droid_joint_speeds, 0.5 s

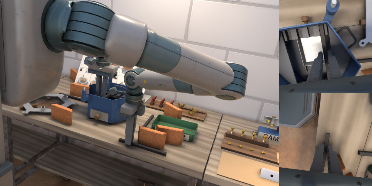R joints 66 51 -99 129 -120 79 -8, 415 -234 20, 0 0 -100, 100 0 0, 11. L joints 87 13 -108 89 -93 71 -103, 601 5 80, 0 0 -100, 0 100 0, 14. Torso joints 752. Base. Camera -499 -587 589, 88 32 -35, 38 -92 11

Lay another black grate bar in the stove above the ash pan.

[0.37, -0.11, 0.16, 0.09, 0.46, 0.22, -0.36, 1.00, 0.21, 0.23, 0.11, 0.11, 0.18, 0.16, -0.17, 0.89, 0.002, 0.000, 0.000, 0.000]
